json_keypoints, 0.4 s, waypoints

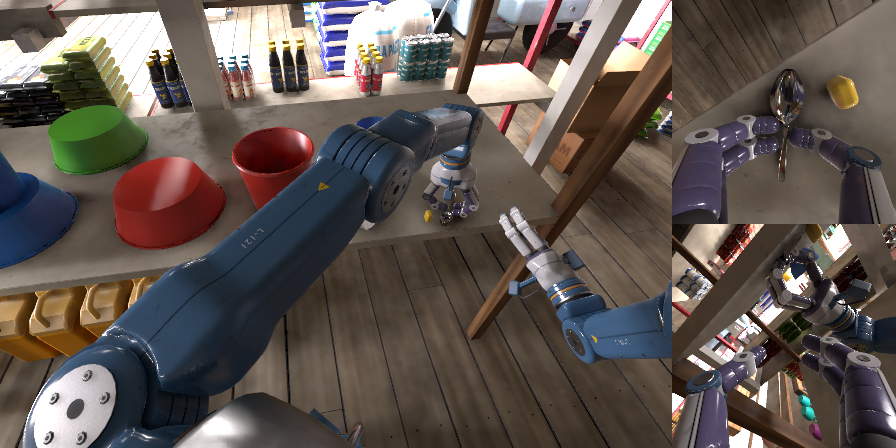R 703 18 804, 68 73 6, -60 49 64, 39, tips 0 -29 145, 12 27 146, -12 27 146. L 738 155 721, 9 -14 -99, -21 97 -16, 9, tips 0 13 129, 12 -13 131, -12 -12 131. Camera 138 47 1289, 53 40 -74, 59 -81 -1
{"right": {"points": [622.4, -69.9, 796.6, 721.0, 3.8, 785.6, 685.9, 32.8, 823.1], "thumb": [0.0, -29.0, 145.2], "index": [11.5, 27.1, 146.2], "middle": [-11.5, 27.1, 146.2]}, "left": {"points": [727.3, 171.9, 839.3, 735.2, 168.7, 718.8, 741.1, 141.1, 723.3], "thumb": [0.0, 13.2, 129.0], "index": [11.5, -12.5, 130.8], "middle": [-11.5, -12.4, 130.8]}}

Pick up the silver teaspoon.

{"right": {"points": [622.8, -69.9, 796.3, 721.5, 3.7, 785.2, 686.2, 32.8, 822.8], "thumb": [0.0, -29.2, 145.2], "index": [11.5, 27.4, 146.3], "middle": [-11.5, 27.4, 146.3]}, "left": {"points": [727.7, 171.8, 837.8, 736.4, 164.4, 717.9, 740.6, 145.0, 721.1], "thumb": [0.0, 10.6, 129.7], "index": [11.5, -6.2, 130.8], "middle": [-11.5, -7.6, 130.4]}}
